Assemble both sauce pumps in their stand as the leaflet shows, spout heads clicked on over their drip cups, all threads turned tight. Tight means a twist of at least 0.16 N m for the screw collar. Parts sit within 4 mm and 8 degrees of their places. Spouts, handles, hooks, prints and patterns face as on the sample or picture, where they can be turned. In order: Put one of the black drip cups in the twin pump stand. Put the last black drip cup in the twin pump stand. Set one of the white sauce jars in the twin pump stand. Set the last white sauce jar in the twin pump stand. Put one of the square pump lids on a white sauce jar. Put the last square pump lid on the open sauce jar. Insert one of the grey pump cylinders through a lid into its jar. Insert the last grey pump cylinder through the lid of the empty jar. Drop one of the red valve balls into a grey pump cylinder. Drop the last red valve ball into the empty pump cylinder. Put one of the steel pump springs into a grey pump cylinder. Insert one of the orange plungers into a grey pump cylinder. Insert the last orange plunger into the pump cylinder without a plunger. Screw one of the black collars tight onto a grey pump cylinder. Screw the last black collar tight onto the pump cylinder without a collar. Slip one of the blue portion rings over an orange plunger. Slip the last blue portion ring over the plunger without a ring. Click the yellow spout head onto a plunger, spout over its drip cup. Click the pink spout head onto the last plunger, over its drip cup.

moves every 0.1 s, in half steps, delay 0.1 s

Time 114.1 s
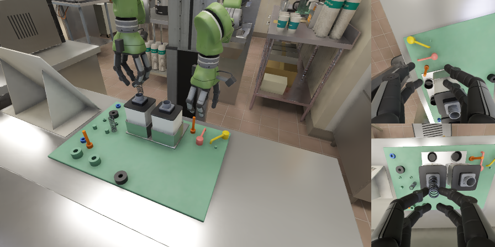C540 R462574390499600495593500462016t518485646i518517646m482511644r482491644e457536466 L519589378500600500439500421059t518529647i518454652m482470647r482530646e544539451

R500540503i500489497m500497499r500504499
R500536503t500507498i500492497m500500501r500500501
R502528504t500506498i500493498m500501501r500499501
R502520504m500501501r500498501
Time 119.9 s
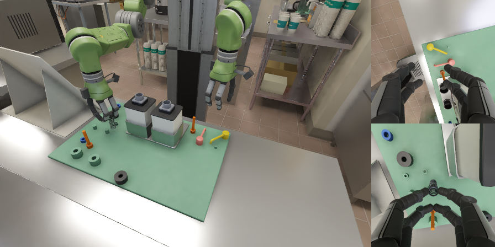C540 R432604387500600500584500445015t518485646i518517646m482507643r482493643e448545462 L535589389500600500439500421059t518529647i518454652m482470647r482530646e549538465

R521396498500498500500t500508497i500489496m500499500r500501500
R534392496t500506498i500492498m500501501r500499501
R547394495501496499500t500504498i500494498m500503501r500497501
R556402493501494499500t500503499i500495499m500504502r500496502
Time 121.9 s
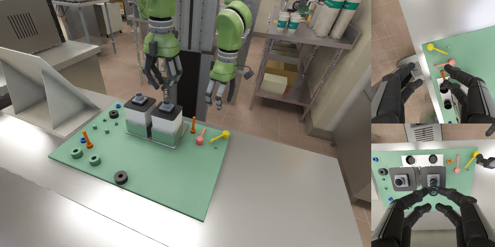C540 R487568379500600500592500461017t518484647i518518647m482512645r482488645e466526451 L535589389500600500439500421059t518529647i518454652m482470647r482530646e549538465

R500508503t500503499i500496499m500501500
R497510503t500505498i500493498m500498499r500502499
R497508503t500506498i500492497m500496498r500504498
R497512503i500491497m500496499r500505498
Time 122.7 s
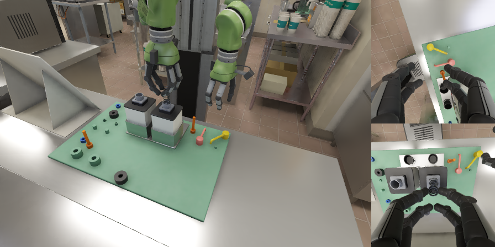C540 R487576379500600500592500461016t518485647i518517647m482508644r482492644e466530451 L535589389500600500439500421059t518529647i518454652m482470647r482530646e549538465

R499538501t500504499i500495498m500503501r500497501
R499532501t500503499i500496499m500504501r500496501
R500520503i500497499r500496501
R499512504t500502499m500503501
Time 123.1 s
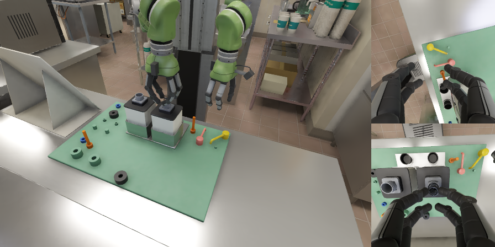C540 R487583379500600500592500461017t518484647i518517647m482512645r482488645e466534452 L535589389500600500439500421059t518529647i518454652m482470647r482530646e549538465

R499506504i500497499r500498501
R499504501i500496499
Rt500504498i500494498m500498499r500502499
Rt500505498i500493498m500497499r500503499
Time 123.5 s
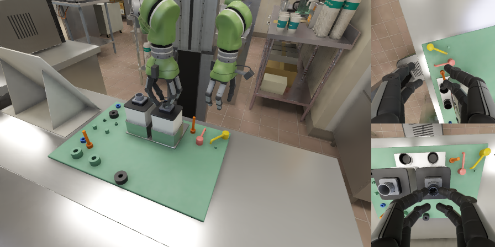C540 R487584379500600500592500461017t518484647i518517647m482513646r482487646e466535452 L535589390500600500439500421059t518529647i518454652m482470647r482530646e549538465

hold
Rt500504499m500498499r500502499
Rt500501499i500498499m500501500r500499500
Rt500499500i500501500m500502501r500498501
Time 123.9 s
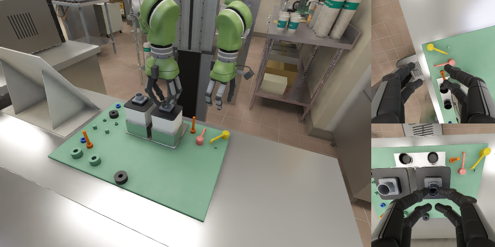C540 R487584379500600500592500461017t518484647i518517647m482510644r482490644e466535452 L535589389500600500439500421059t518529647i518454652m482470647r482530646e549538465

Rt500499500i500502500m500504501r500496501
Rt500498500i500502500m500504501r500496501
Rt500497500i500503500m500504500r500496500
Rt500494500i500505500m500507500r500493500
R500496503t500493500i500506500m500509501r500491501
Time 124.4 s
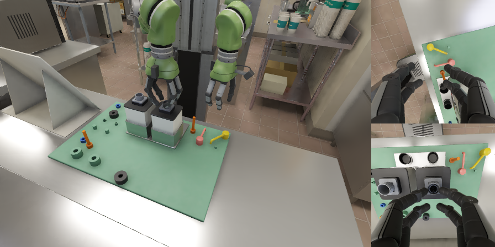C540 R487584379500600500592500461023t518481647i518520647m482515645r482485645e466535452 L535589389500600500439500421059t518529647i518454652m482470647r482530646e549538465

Ri500504500m500508501r500492501
Rm500506501r500494501
hold
hold
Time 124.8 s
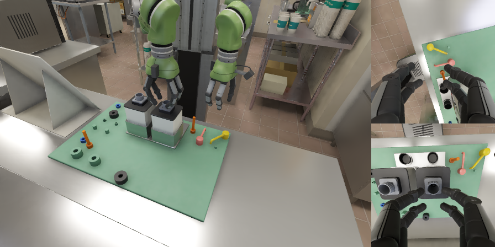C540 R487583379500600500592500461034t518475647i518525647m482524646r482476646e466534452 L535589389500600500439500421059t518529647i518454652m482470647r482530646e549538465

hold
R492486503
R480474503
R456474500
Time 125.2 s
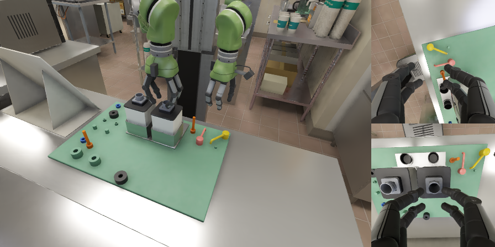C540 R485581379500600500592500461034t518475647i518525647m482525646r482475646e465533452 L535589389500600500439500421059t518529647i518454652m482470647r482530646e549538465

R434482500
R418494499
R414502498
R418508499e472494503
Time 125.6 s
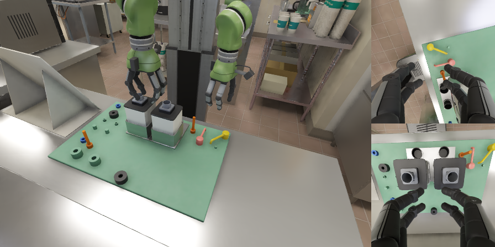C540 R470579378500600500592500461034t518475647i518525647m482525646r482475646e460533453 L535589390500600500439500421059t518529647i518454652m482470647r482530646e549538465

R428506500
R446504501
R466502501
R484500502
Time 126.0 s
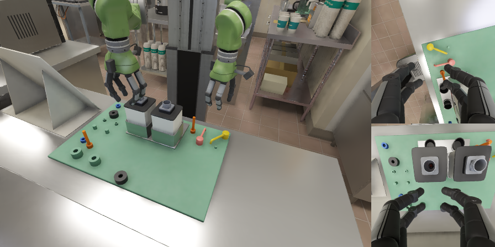C540 R458580378500600500592500461034t518475647i518525647m482525646r482475646e455532454 L535589389500600500439500421059t518529647i518454652m482470647r482530646e549538465

hold
hold
hold
B497500500
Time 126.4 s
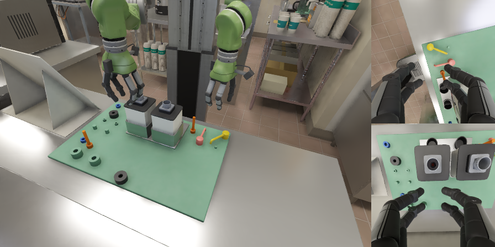C540 R457581378500600500592500461034t518475647i518525647m482525646r482475646e455532454 L535589389500600500439500421059t518529647i518454652m482470647r482530646e549538465

B488500500
B476500500
B463500500
R503492514 B452500500
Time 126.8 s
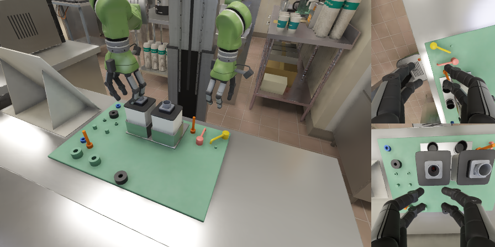C540 R459581385500600501592500461034t518475647i518525647m482525646r482475646e458532463 L537590397501600500439501421059t518529647i518454652m482470647r482530646e552538474

B443500500
B438500500
B435500500
B435500500
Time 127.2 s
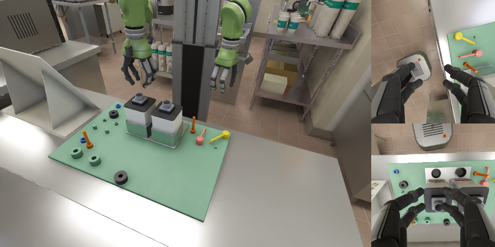C540 R466580412500600500592500461034t518475647i518525647m482525646r482475646e465532488 L544589424500600500439500421059t518529647i518454652m482470647r482530646e559538499

B438500500
B444500501
B451500501
B460500500
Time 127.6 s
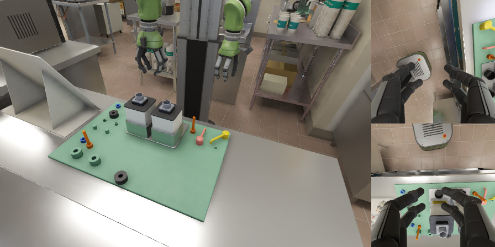C540 R473580436500600500592500461034t518475647i518525647m482525646r482475646e471532511 L551589447500600500439500420059t518529647i518454652m482470647r482530646e565538522

B472500499
B485500500
hold
hold
